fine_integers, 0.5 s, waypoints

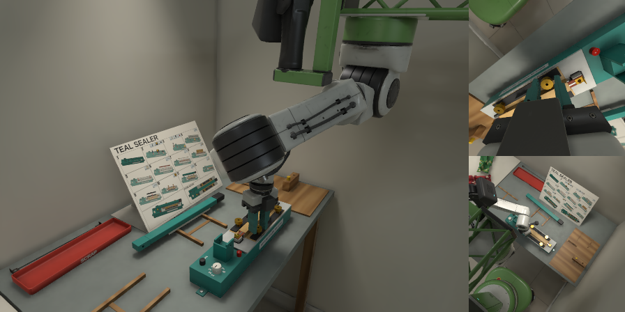R 546 67 86, 0 -1 -100, 38 92 -1, 30. Base. Camera 208 762 617, 49 -79 -37, -84 -54 3
54636,6740,8636,6118,30764,-113,3027,0,0,0

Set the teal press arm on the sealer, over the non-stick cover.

54609,6711,9731,6194,30741,-114,3241,56,-25,-1
